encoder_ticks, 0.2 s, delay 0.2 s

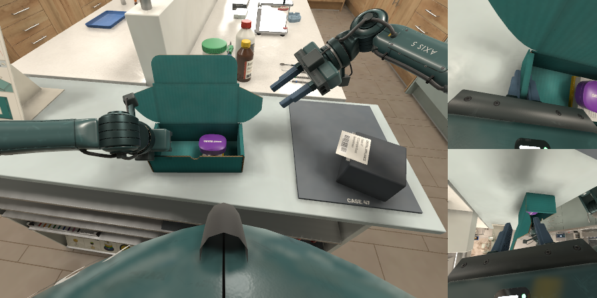R joints 82 42 -80 71 -50 77 -89, 540 -140 1044, -11 75 -65, -93 -31 -19, 45. L joints 80 50 -100 122 -142 71 -96, 478 177 925, 59 0 -81, 0 -100 0, 9. Torso joints 426. Base. Head 0 50. Camera 106 0 1349, 64 0 -76, 0 -100 0
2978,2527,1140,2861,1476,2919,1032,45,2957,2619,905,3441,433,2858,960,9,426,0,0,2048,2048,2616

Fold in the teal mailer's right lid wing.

2892,2497,1175,2810,1572,2799,1134,42,2955,2622,904,3441,426,2853,962,7,426,0,0,2048,2048,2615
